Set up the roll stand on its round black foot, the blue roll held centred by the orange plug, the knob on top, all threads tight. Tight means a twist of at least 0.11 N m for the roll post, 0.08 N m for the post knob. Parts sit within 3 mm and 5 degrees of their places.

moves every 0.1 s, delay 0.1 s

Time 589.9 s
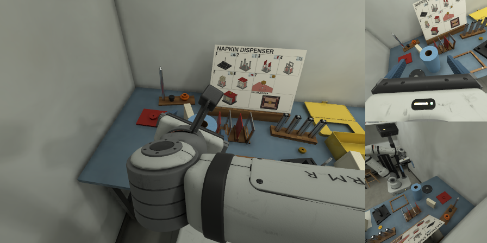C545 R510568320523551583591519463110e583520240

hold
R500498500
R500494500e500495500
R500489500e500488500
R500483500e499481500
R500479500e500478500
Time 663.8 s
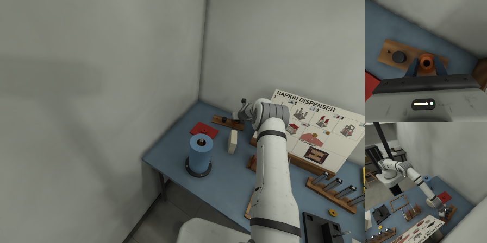C545 R594696451501584554600499498032e573590347

hold
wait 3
R500492499
R500483499
R500470500
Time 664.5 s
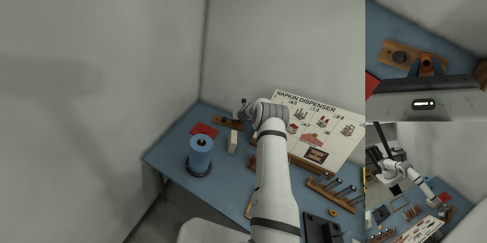C545 R594695451501584554600499498031e573589347

R500462500
R500458500
R500461499
R500469499
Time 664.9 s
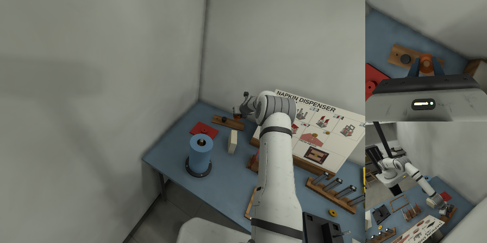C545 R594679451501584554600499498031e572577343

R500479500
R500490500
hold
R500499500
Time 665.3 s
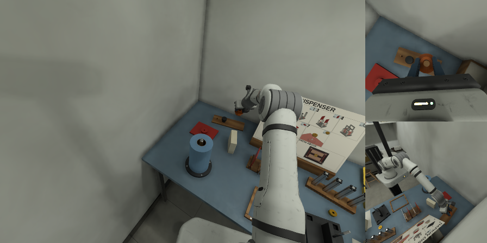C545 R594672451501584554600500498031e571574342

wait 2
R500500499
R500498499
R499491498
R497481497
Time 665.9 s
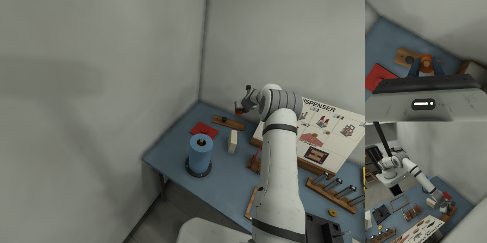C545 R594672451501584554600500498031e571573342

R492468491500498500500
R487459485500497500500
R482454479500496500500
R479455476500495500500
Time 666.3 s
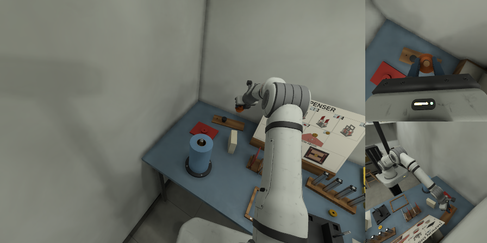C545 R590658447500584555600499501031e568560335

R476457473500494501500
R473460470499494501500
R470465466499493500500
R467471463499492500500
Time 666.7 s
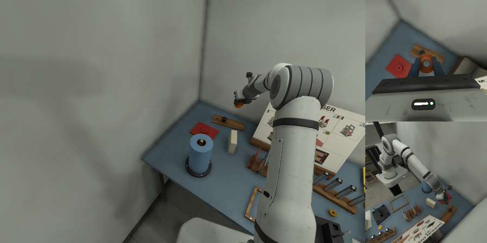C545 R581643437496584555600500508031e565547326

R465477460500491500500
R464483459500491500500
R462489458500491500500
R461494457499490501500
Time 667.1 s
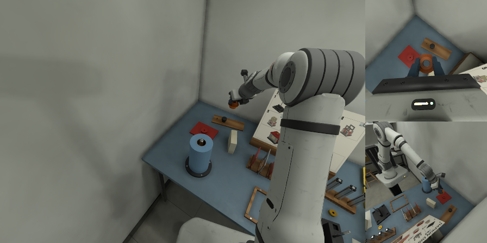C545 R568633422490583554598499519031e558533313

R461498457499490501500
R462500457499489500500
R461500456500489500500
R461500456500489500500
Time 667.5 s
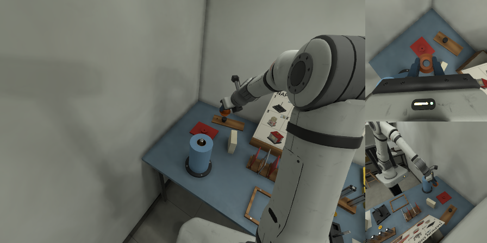C545 R551632402482584552594499534031e552523298

R462500456500489501500
R462501457499488501500
R462501457499488500500
R463501459499488500500
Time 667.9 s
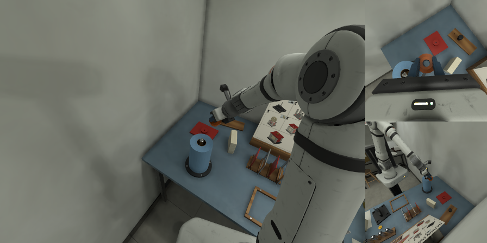C545 R535632385474584548588500548031e547518287

R469504465500490500500
R477509474500493501500
R488518485500496501500
R495523494
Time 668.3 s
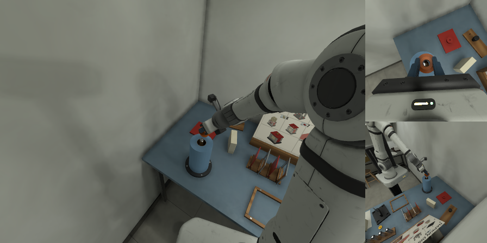C545 R525633373469584545582499558031e546517282

R499519499
R500509500
R500502500
R500500500
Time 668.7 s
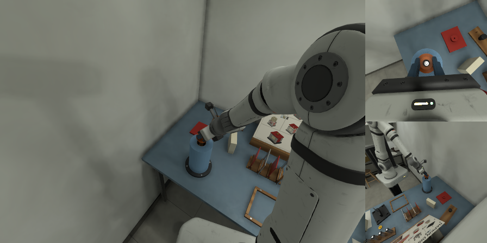C545 R523640371468584544581500559031e545518286

hold
hold
hold
hold
R500501500
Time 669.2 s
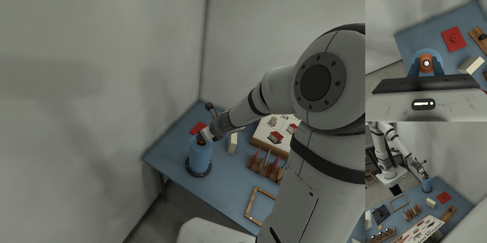C545 R523641371468584544581500559031e545518287

R499503500
R499504500
R500505500
R500506500
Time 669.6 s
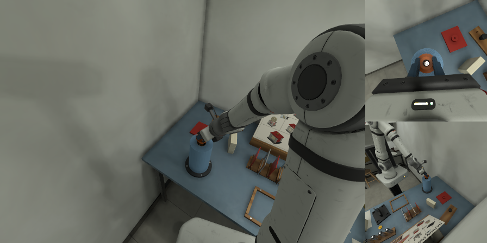C545 R523642371468584544581500559031e545519288

R500506500
R500506500
R500505500
R500505500
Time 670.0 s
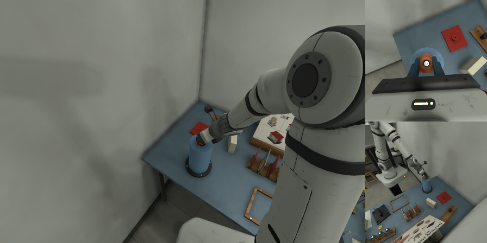C545 R523644371468584544581500559031e545520290

R500506500
R500506500
R500506500
R500506500
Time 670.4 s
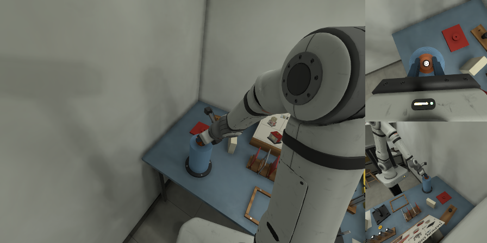C545 R523646371468584544581500559031e545520292

R500508500
R500509501
R500509501500500500504
R500504501500500500500
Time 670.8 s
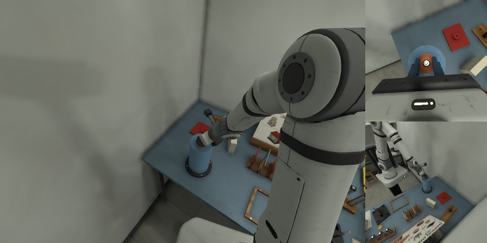C545 R523649371468584544581500559031e545521294

hold
hold
R500500500
hold
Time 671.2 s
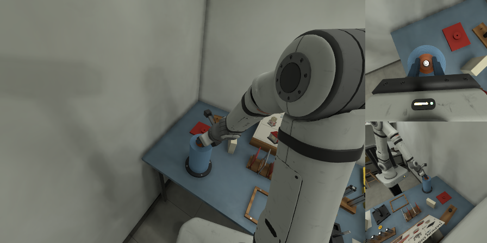C545 R523650371468584544581500559031e544522295

hold
hold
R500499500500500500513
hold
R500498500
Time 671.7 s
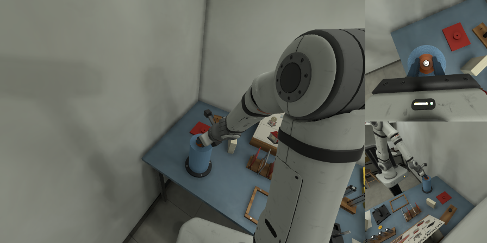C545 R523650371468584544581500559037e544522295

hold
hold
hold
hold
R501492498
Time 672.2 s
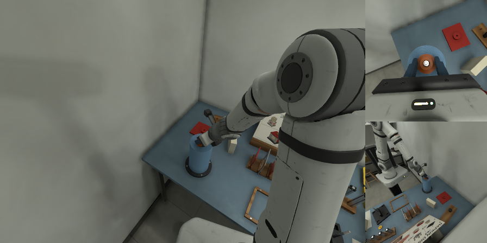C545 R523649371468584544581500559044e544522294

R503482496
R505471493
R505467492
R504471494
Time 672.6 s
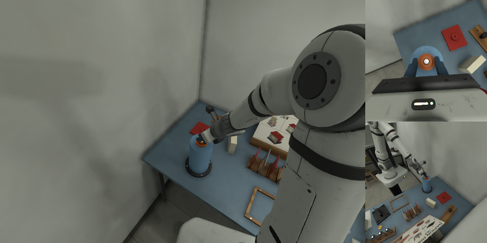C545 R524639369468584544581500559044e545518284

R502479497
R501489499
R500495500
hold
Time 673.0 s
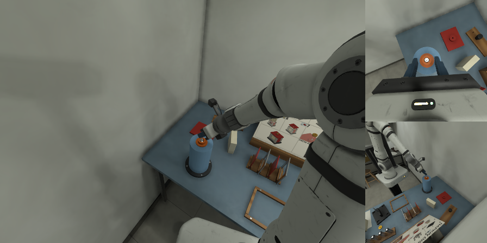C545 R525634368468584544581500559044e546516279

hold
hold
B503500500
B511500500
B523500500
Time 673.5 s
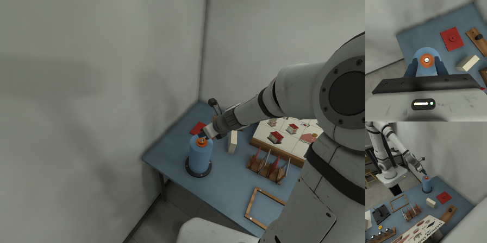C545 R525633369468584544581500559044e546516280

B533500500
B539500500
B540500499
B538500499
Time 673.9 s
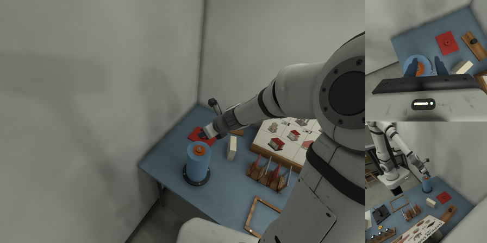C545 R525634368468584544581500559044e545516277

B531500499
B521500499
hold
hold
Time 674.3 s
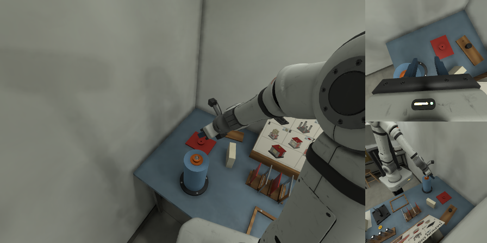C545 R525634368468584544581500559044e546516278

hold
hold
hold
hold
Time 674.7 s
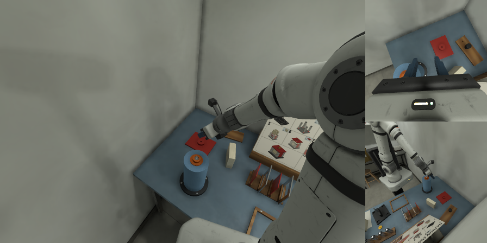C545 R525634368468584544581500559044e546516278

R505505505499499499508 B500500500
R510512513498498498500
R518521524496495497500
R523527530495493496500
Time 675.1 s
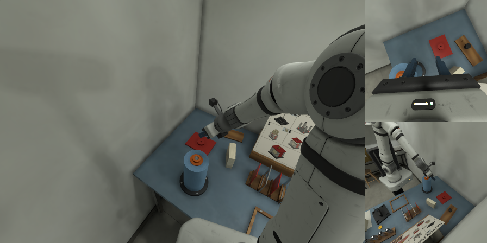C545 R529638373468586541579500562052e547518286

R527532533493492495500
R529534535493491493500
R530534536493490492500
R530533536492489491500
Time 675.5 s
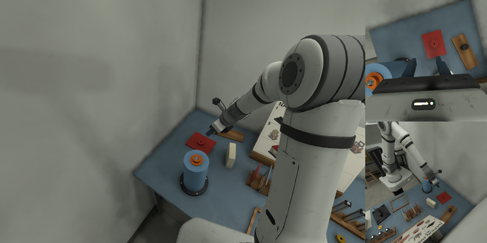C545 R538650385471591530571500570052e550526302

R531533536492489490500
R531533536493488490500
R531533536493488490500
R531532536494489490500
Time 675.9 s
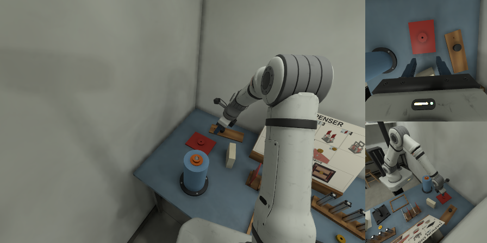C545 R552665402480597513557500582052e556544326

R532529538494489489500
R532525540495489490500
R533519542496490490500
R533517540497492491500
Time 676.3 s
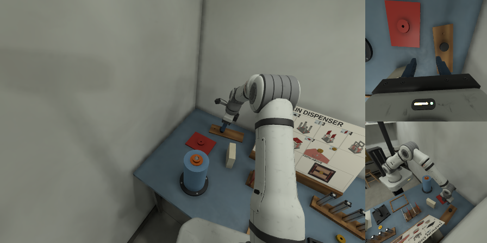C545 R565675417492600503544501590052e559563339

R527518533498493493500
R519522524498495495500
R510526513499497497500
R503527505
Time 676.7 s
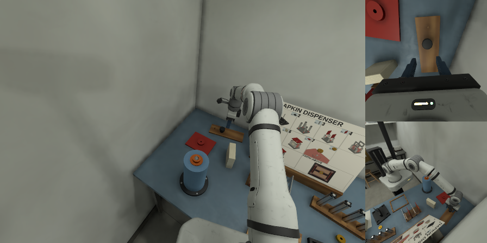C545 R574683427499600499537501593052e561578346

R500520501
R499509501
R500502500
hold
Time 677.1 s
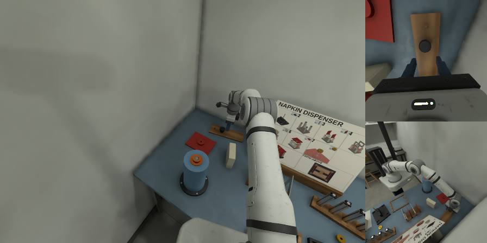C545 R574690428500600500537500593052e562585348

R500500500
hold
hold
hold
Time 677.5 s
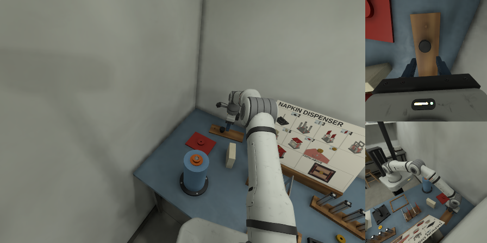C545 R574690428500600500537500593052e562585348

R494505502
R487512504
R482520506500499499500
R483523507
R488521505
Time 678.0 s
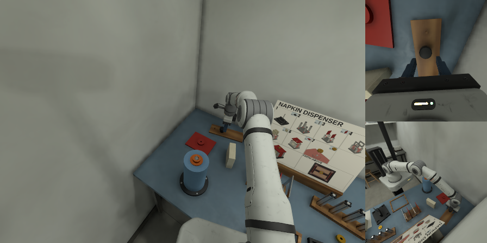C545 R569696430501600500536500593052e558591350

R494516502
R499509500
hold
hold
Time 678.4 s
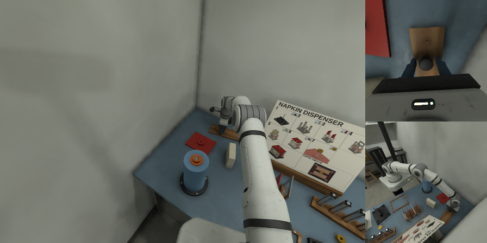C545 R567701431501600500536500593052e557595351

R500499500500500500475
hold
hold
hold
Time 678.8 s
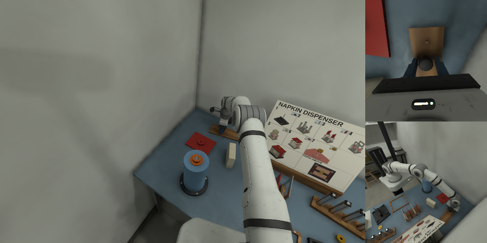C545 R567701431501600500536500593036e557595351

hold
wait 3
R500492499
R500483499
R500470500
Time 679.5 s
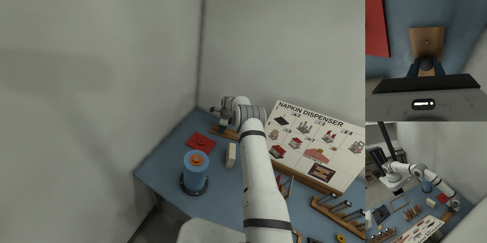C545 R567700431501600500536500593034e557592350

R500463499
R500459500
R500461499
R500469500
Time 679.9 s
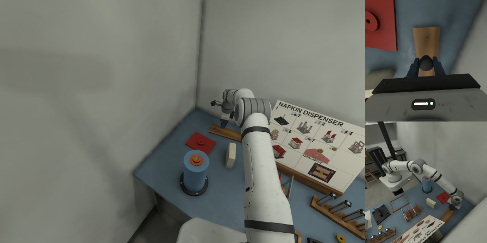C545 R567685431501600500536500593034e557582348

R500478500
R500489500
hold
hold
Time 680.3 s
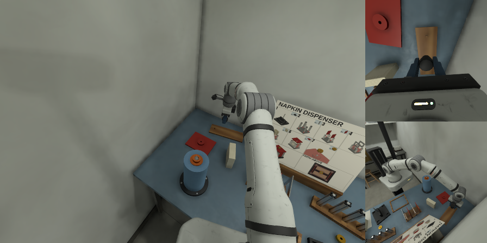C545 R567677431501600500536500593034e557579347

hold
R499491498500499500500
R498480496500497500500
R494467490500492500500
R491462484500486500500
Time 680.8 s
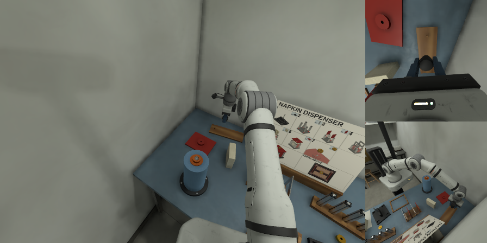C545 R566673430501600500533500594034e556573345

R488460481500482500500
R488462479500481500500
R487466478499481500500
R487469478499481500500
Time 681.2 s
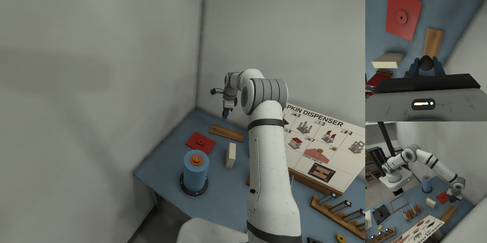C545 R562657422501600501509499600034e554557336

R486472477499480500500
R486475477499480500500
R486478476499480500500
R485481475500481500500
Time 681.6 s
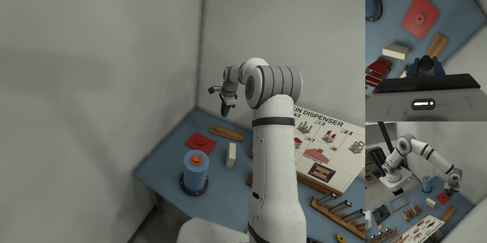C545 R557647415501600501485500599034e551549330

R485483474500481500500
R485485474499481500500
R484488474499480500500
R483491473499480500500
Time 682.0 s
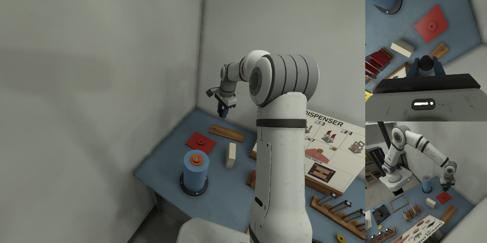C545 R550640403501600501456500590034e548537319

R483492472500480501500
R484493472500481501500
R483496472500481500500
R483498471499481500500
